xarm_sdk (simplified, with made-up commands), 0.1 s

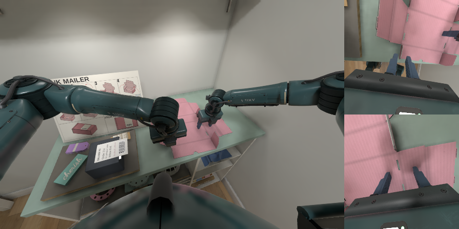R 526 -214 16, 18 3 -98, 18 -98 0, 59. L 372 -14 113, 28 -6 -96, 14 -99 10, 22. Base. Camera 110 -5 494, 73 -5 -68, -7 -100 0
right.set_servo_cartesian([526.2, -213.9, 16.2, 180.0, -10.3, 10.4])
right.set_gripper_position(460)
left.set_servo_cartesian([372.1, -14.3, 113.3, 174.1, -15.7, 9.4])
left.set_gripper_position(169)
base.move(0.0, 0.0, 0.0)

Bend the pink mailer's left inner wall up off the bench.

right.set_servo_cartesian([524.1, -213.1, 5.2, 180.1, -9.8, 10.3])
right.set_gripper_position(461)
left.set_servo_cartesian([366.9, -19.2, 93.2, 173.9, -15.9, 9.5])
base.move(-0.1, -0.1, 0.0)
